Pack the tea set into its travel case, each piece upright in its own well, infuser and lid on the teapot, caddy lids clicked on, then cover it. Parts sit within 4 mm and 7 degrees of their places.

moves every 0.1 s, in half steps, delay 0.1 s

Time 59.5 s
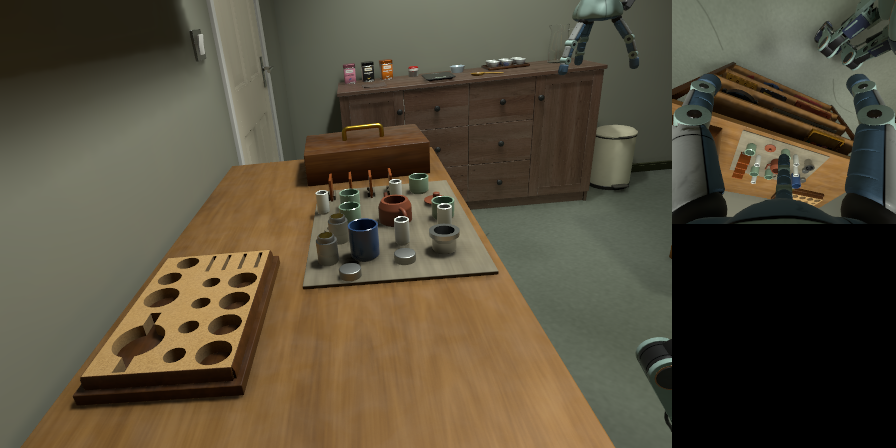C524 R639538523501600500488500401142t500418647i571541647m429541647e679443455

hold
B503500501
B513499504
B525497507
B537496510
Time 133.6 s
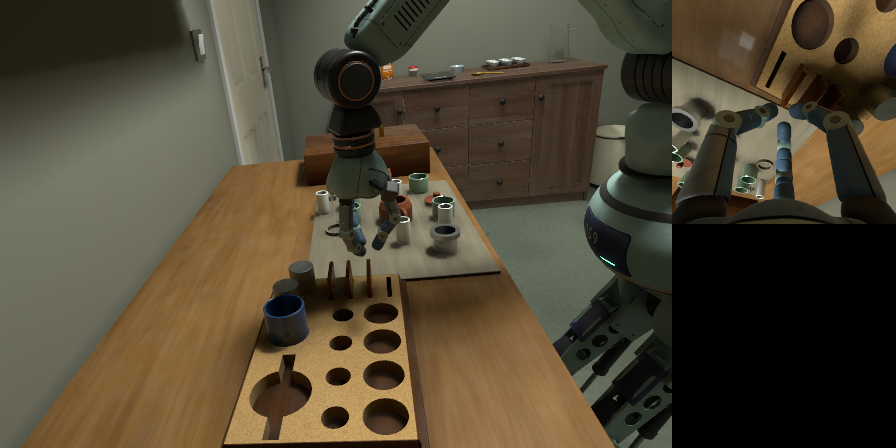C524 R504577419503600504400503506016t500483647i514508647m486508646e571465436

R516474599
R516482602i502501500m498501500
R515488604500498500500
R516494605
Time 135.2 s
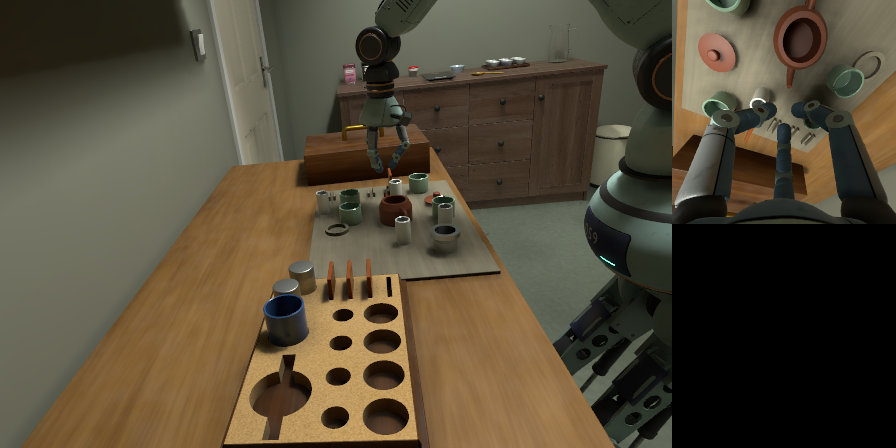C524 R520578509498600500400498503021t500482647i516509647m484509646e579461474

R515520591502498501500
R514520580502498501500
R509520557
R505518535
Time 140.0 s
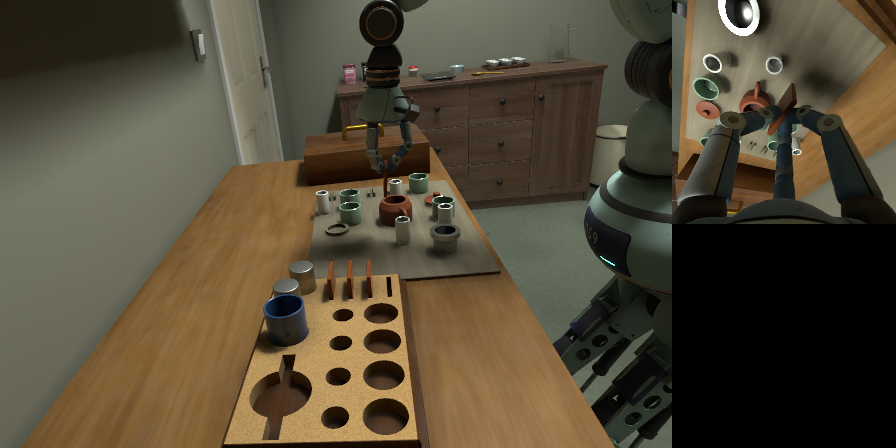C524 R516566458495600502400495504002t500488646i506505645m495504645e587451452

R491518396
R490522400
R488524399497502500500
R490524400
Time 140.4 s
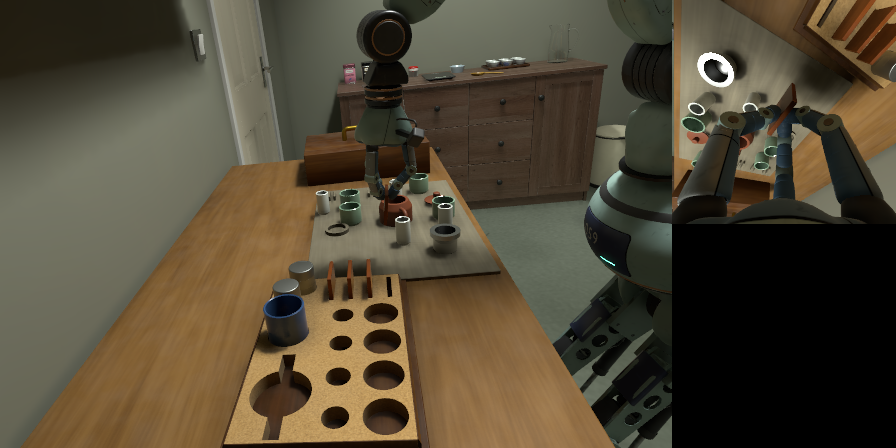C524 R513571435495600501400495505002t500488646i506505645m495504645e583454444

R491528401499502502500
R493530403
R493530415
R494528435499500502500
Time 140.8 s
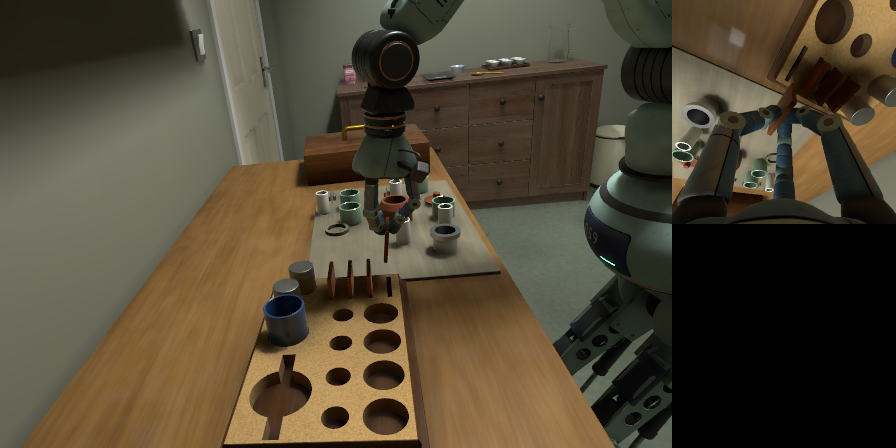C524 R511577415494600502400494506002t500488646i506505645m495504645e577459435

R496522458
R498518472
R499512486
R500504497
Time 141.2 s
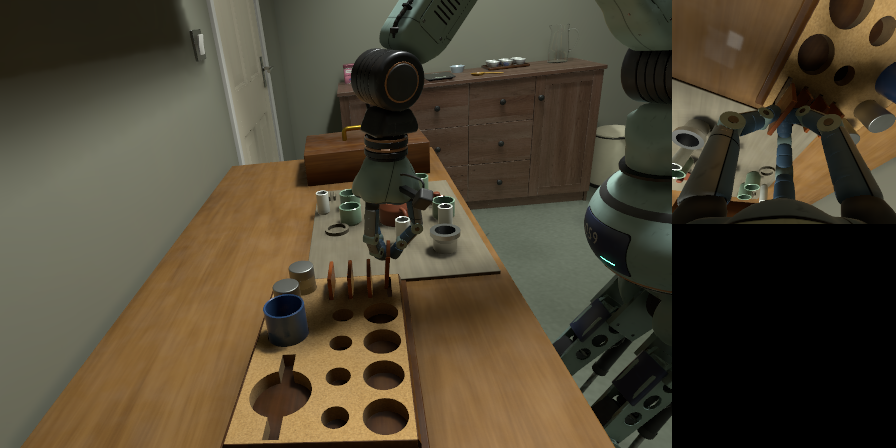C524 R511581408493600501400493506002t500488646i506505645m495504645e575462432

Rm512489491
hold
R500500500498500499500
R497500500499496492500
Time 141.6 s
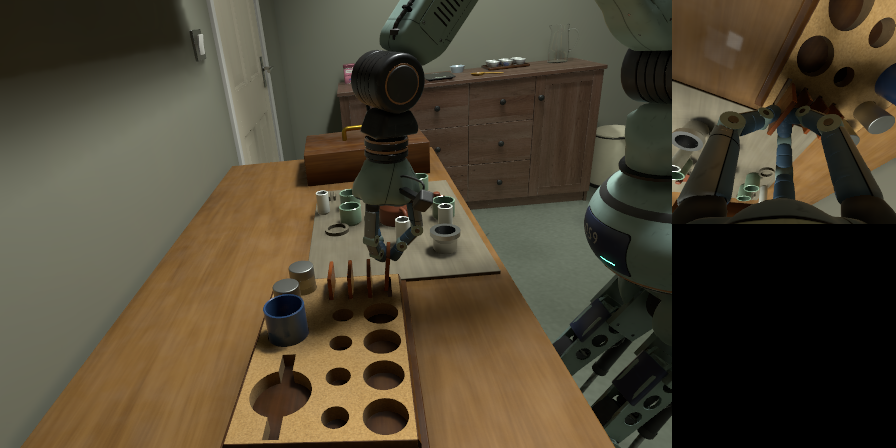C524 R511581408494600501400494506002t500488646i506505644m494504646e575462432

R496502502503494484500
R496504499503494484500
R497504497501496490500
R499504502500498494500
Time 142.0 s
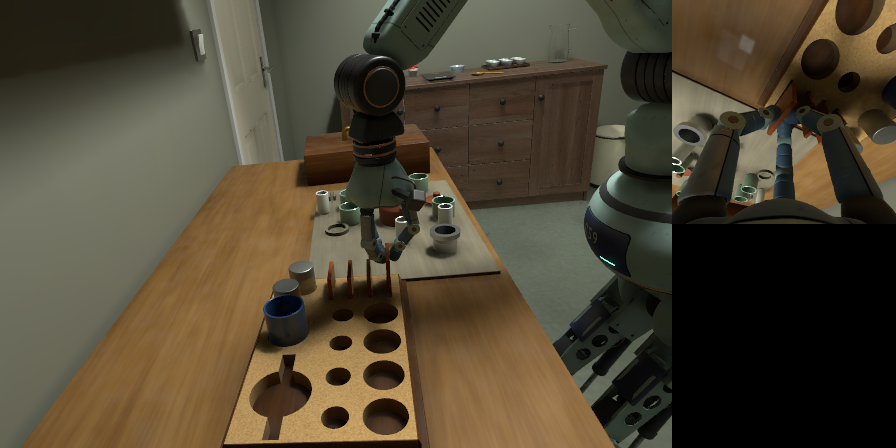C524 R510582408504600502400504502002t500488646i506505644m494504646e571466431

R499508502
R500514500
R501518498
R500520500
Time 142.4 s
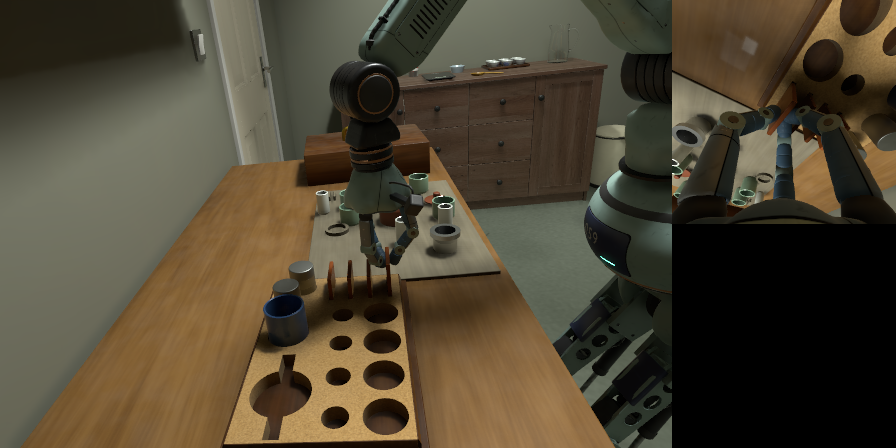C524 R510584408505600502400505502002t500488646i506505644m494504646e570467431

R500520500
R500516500
R500514500
R500508500
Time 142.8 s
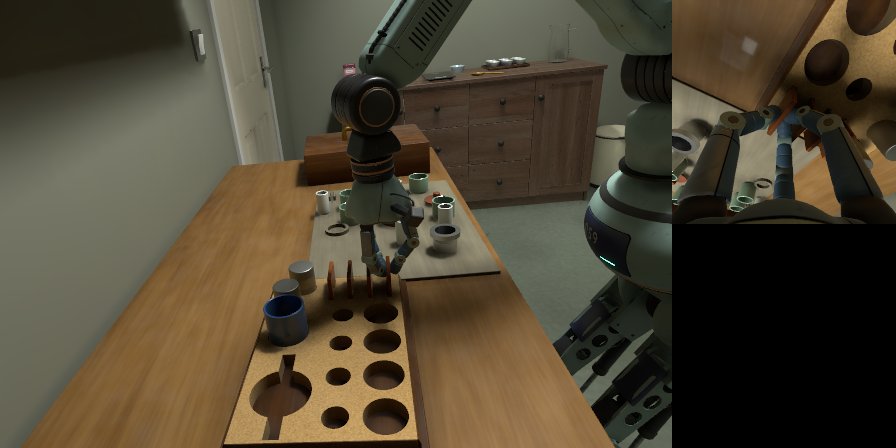C524 R510588408505600502400505502002t500488646i506505644m494504646e568469430

hold
Rt501514493m512488491
hold
Rt501511494i490493493m509491493
Rt500504498i497498498m503497498
Rt500499500i501501500m499501500
Rt500497500i503502500m497502500
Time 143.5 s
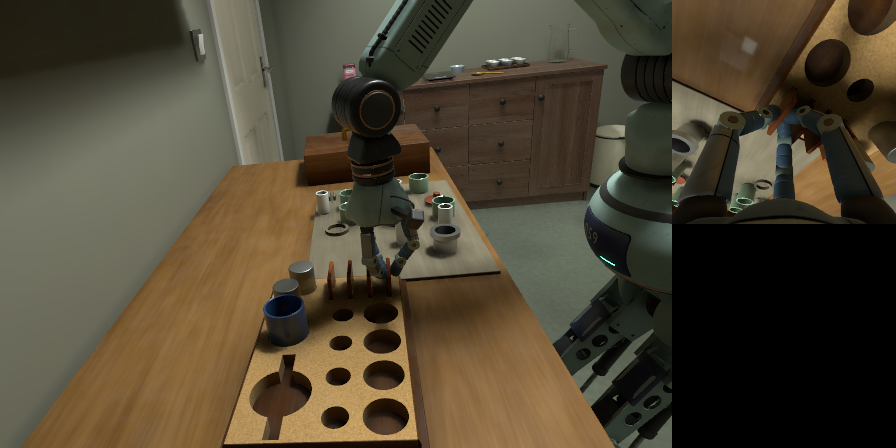C524 R510588408505600502400505502004t500486646i506505645m494505646e568469430

R500502500t500497500i503502500m497502500
Ri502501500
Ri502501500m497501500
Ri503501501m496502500
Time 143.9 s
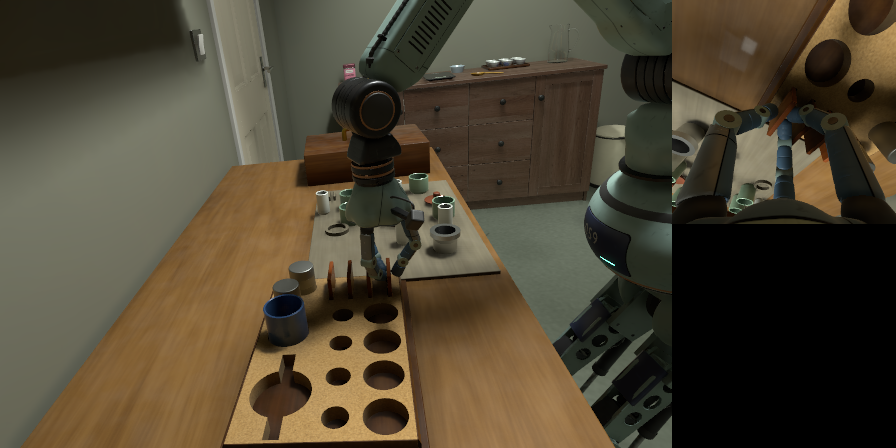C524 R510589408505600502400505502010t500484646i509507645m491506646e568469430

R500498500i504501501m496502500
R500484503i504501501
R499470510t500497500i505502501m495502501
R496460533500496500500
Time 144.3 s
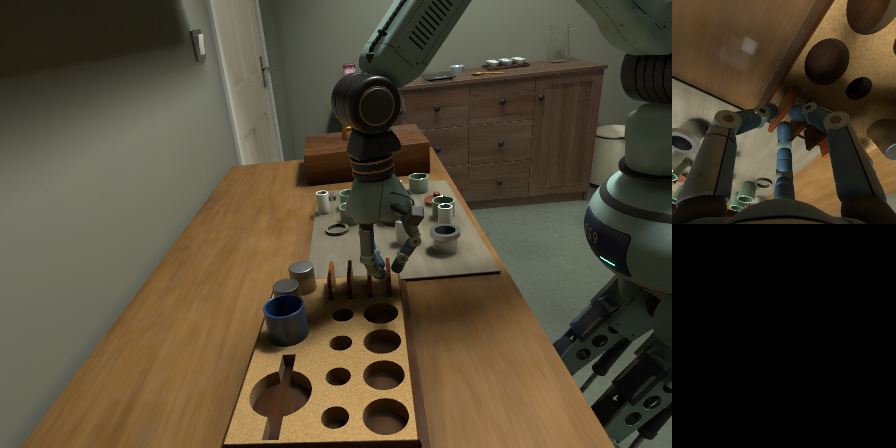C524 R510585409505600502400505502017t500483646i514508646m486509646e569468431

R491456560500490500500t500496500i505502500m495502500
R489462585499484502500t500497500i504502500m497502500
R489470600499480502500t500495500i505502500m496503500
R487480606500480500500
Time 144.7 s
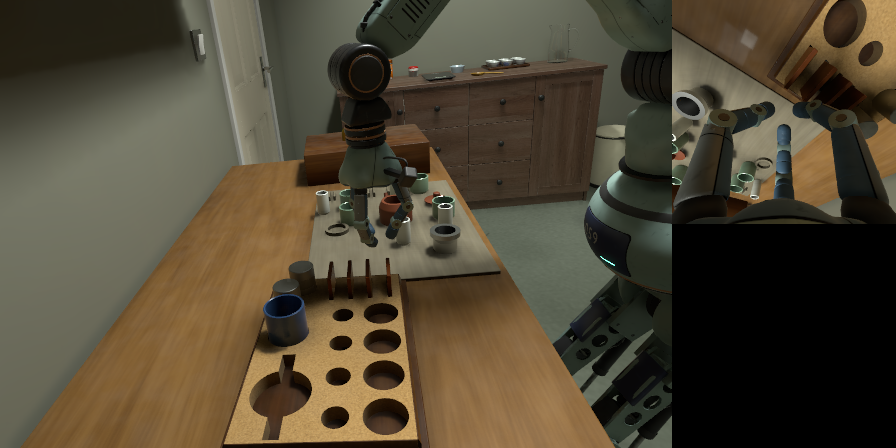C524 R508577426504600501400504491027t500478646i519511646m482511646e573462440

R487488606502480501500t500495500i504502500m495502500
R487494606500480503500
R487496606499478502500t500496500i504503500m495502500
R485500608500478500500
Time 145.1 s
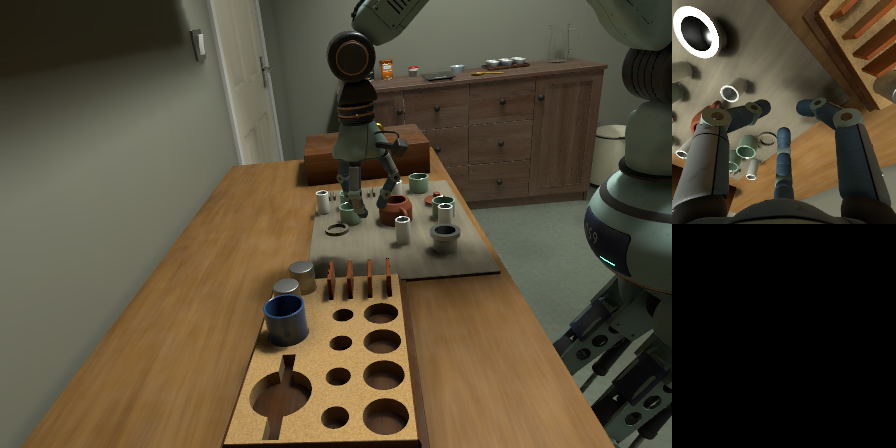C524 R505575449503600500403503475037t500473646i523513646m477513646e573462449

R485504608502480501500t500495500i505503500m496503500
R485506608502480501500
R488510608502478501500t500495500i505503500m496503500
R488512605500478503500
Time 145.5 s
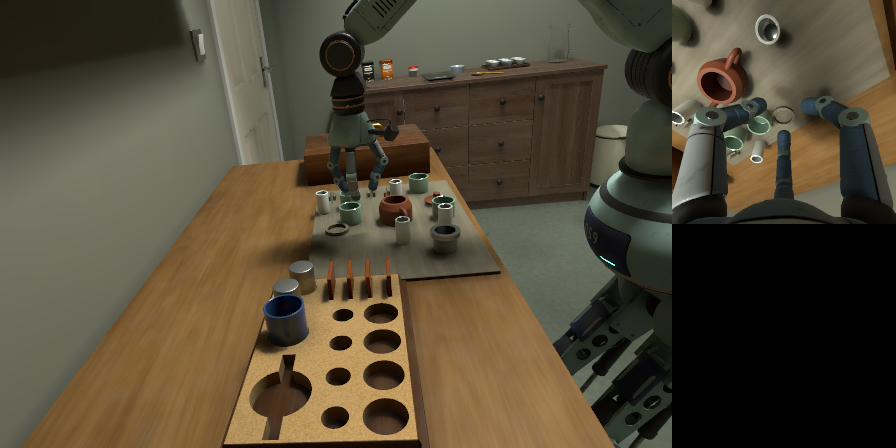C524 R502576473502600500408502460048t500468646i527516646m473516646e571465459

R487514606500480503500t500496500i504502500m496502500
R488518605502480501500
R489524603502480501500t500495500i504502500m496502500
R489528595502482501500
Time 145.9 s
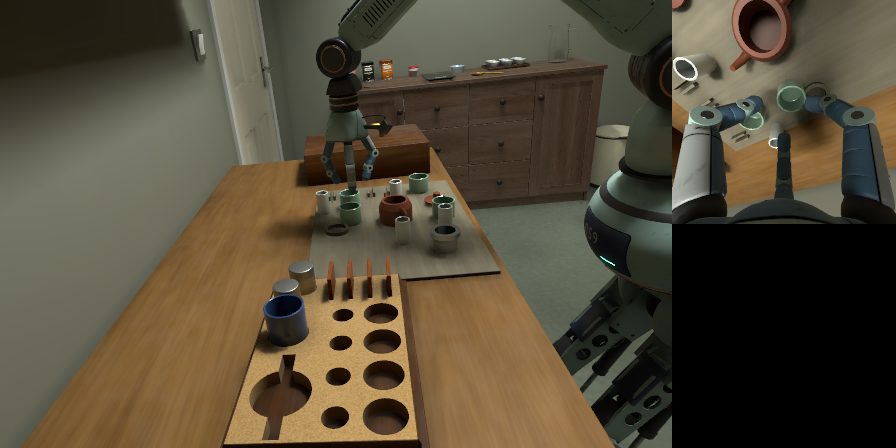C524 R500580496501600500416501446057t500463646i531518646m469518647e567471470

R490532580502484501500
R493532555
R496528530502496501500
R498516512
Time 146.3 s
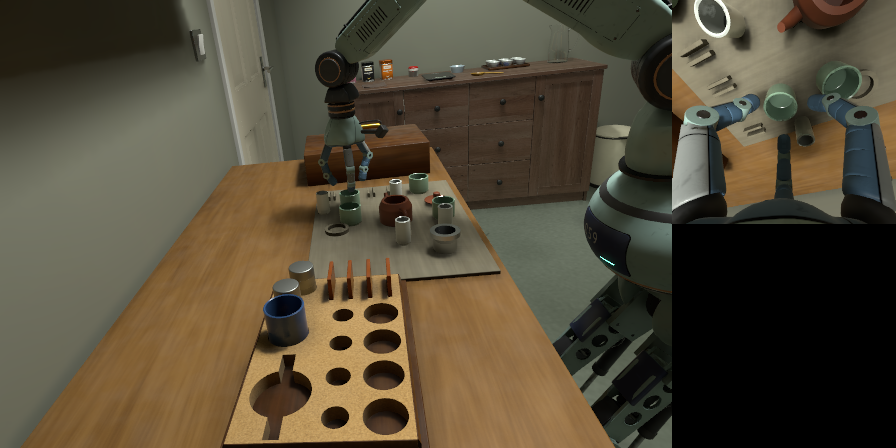C524 R498587508500600500420500440061t500461646i533519646m467519647e563478477

hold
hold
hold
hold
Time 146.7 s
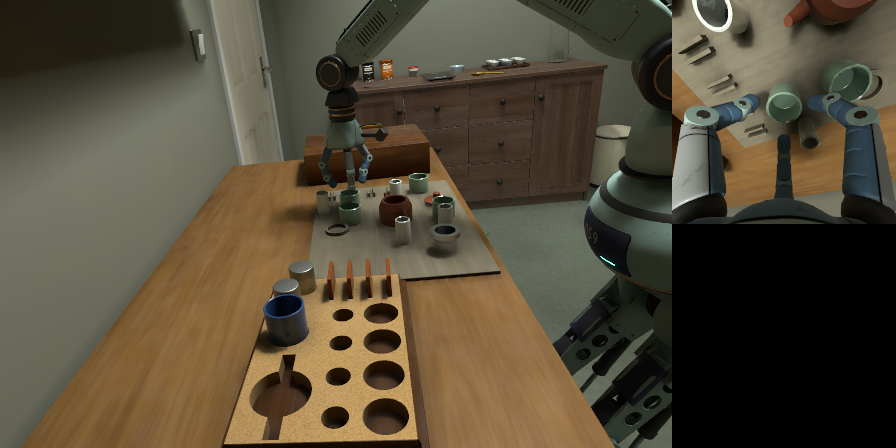C524 R498588509500600501420500440061t500461646i533519646m467519647e563478477

hold
hold
hold
hold
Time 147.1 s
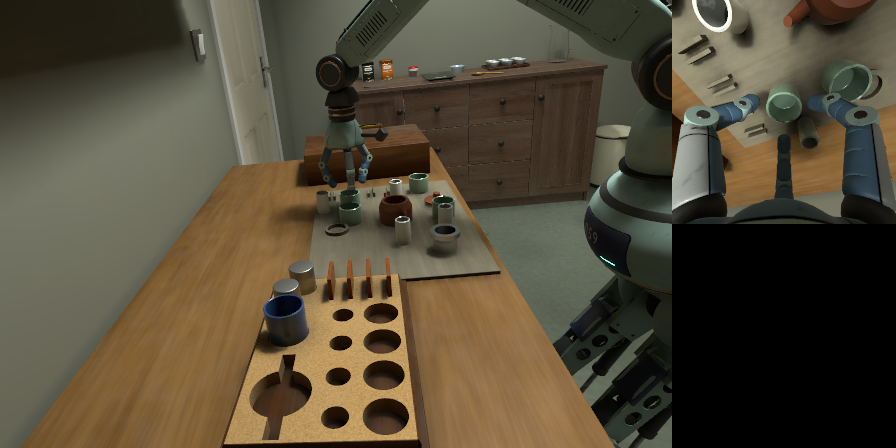C524 R498588509500600501420500440061t500461646i533519646m467519647e563478477

hold
hold
R500510500
R500520500
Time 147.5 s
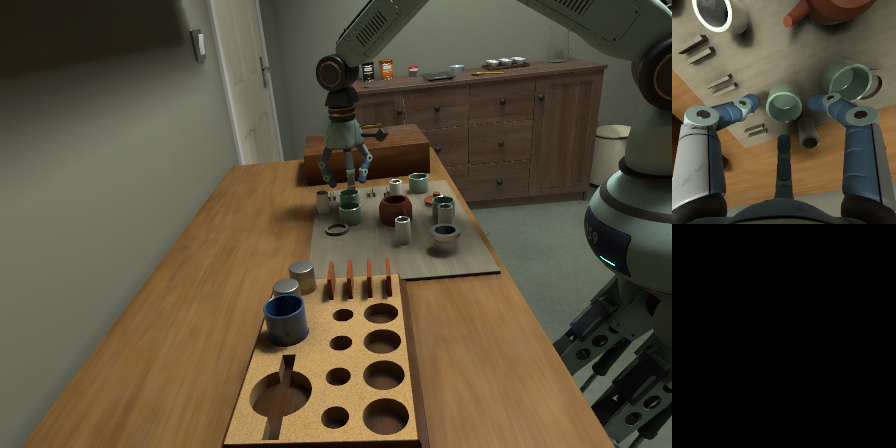C524 R498588509500600501420500440061t500461646i533519646m467519647e563479477

R500524500
R500522500t500506500i495497500m505497500
R500518500t500501500i499499500m502499500
R500514500t500505499i494497499m506496499
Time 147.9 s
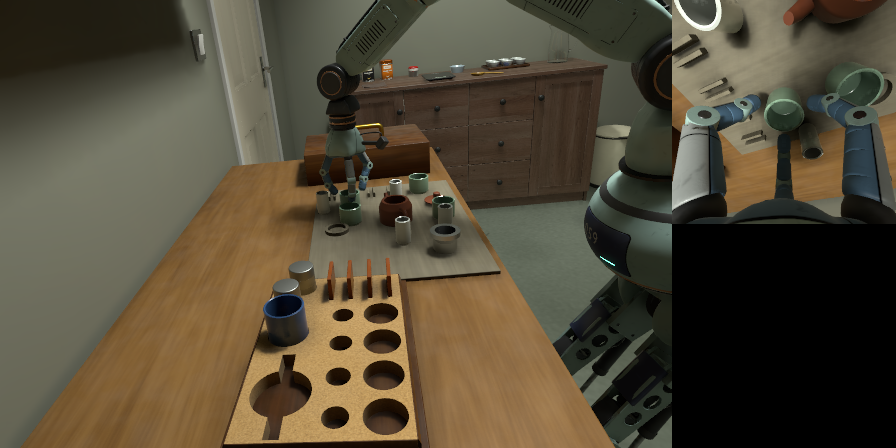C524 R498593509500600501420501440055t500464646i531518646m469518647e562481478

R500508500t500505500i496498500m504498500
Rt500504500m504498500
Rt500504501i497498501m503498501
Rt500504500i497498500m503498500
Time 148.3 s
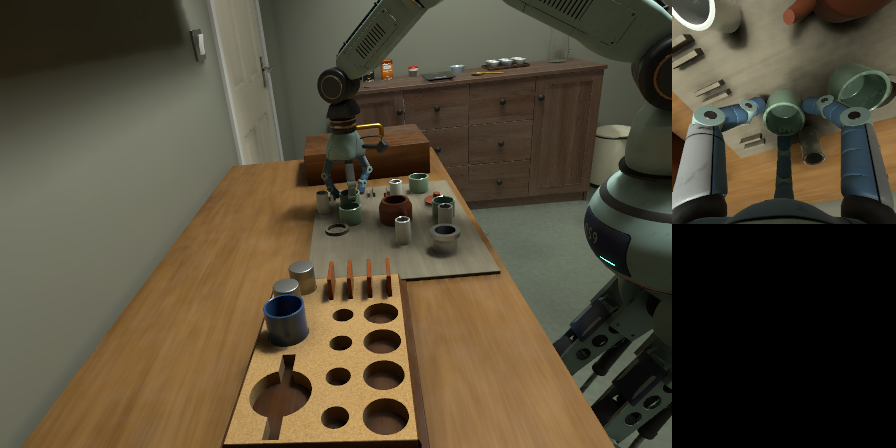C524 R498594509500600501420500440047t500468646i527516646m473515647e561481478

Rt500501500i499500500m501499500
R500498500t500504499i495497498m506497498
R500484500t500507497i490494496m510494496
R500468497t500510497i488493496m513493495
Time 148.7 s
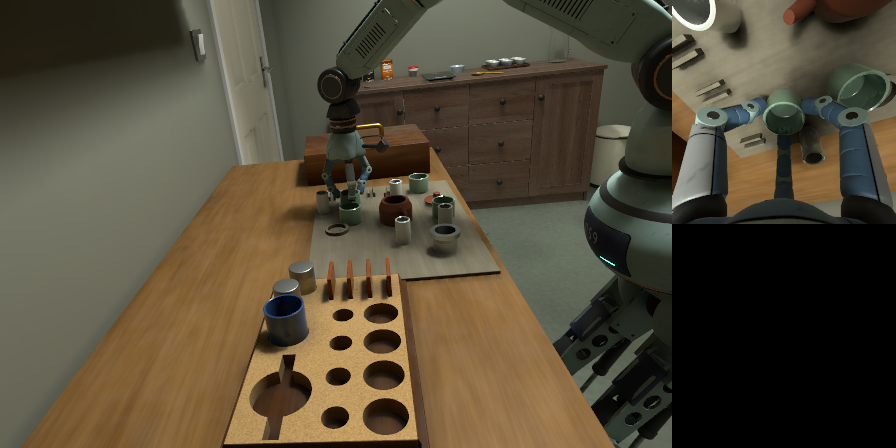C524 R498593509500600501420500440043t500470646i526515646m475514646e562481478

R501446483
R501432464
R503426443
R506432424t500508497
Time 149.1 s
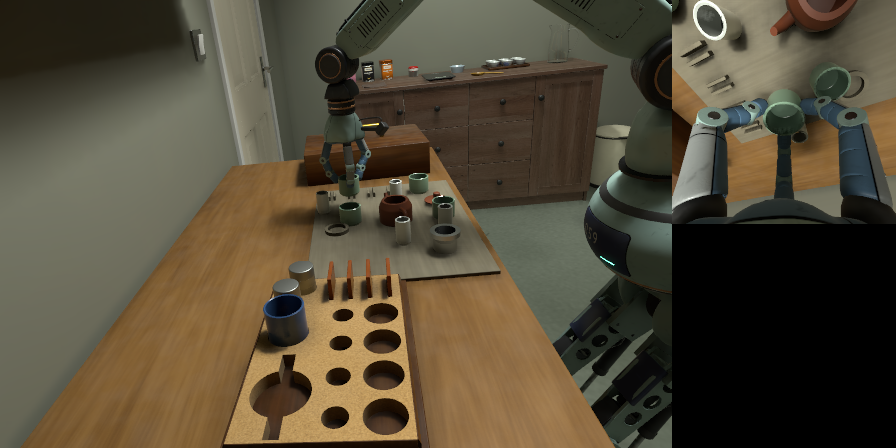C524 R498579501500600501420500440042t500471646i525514646m476514646e567472472

R506442411m511493496
R506450406498498499500
R506460403
R507466401
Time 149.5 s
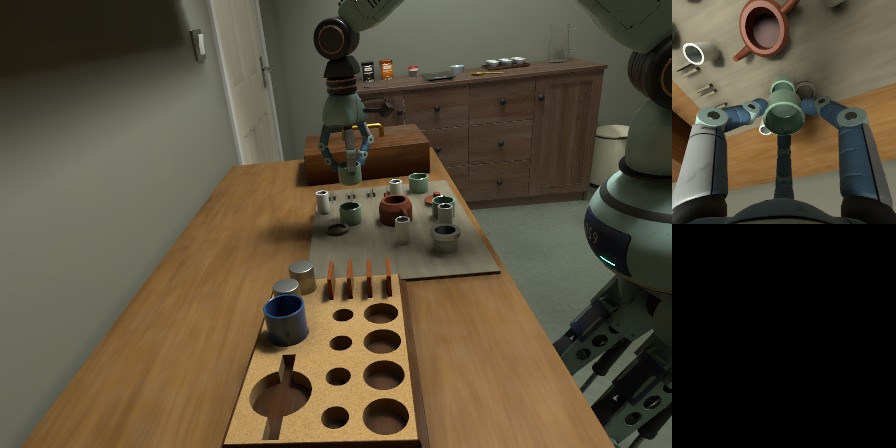C524 R500568481500600501421501439042t500471646i525514646m476514646e572463462

R508470397
R506476396
R506482396498498499500
R508486394
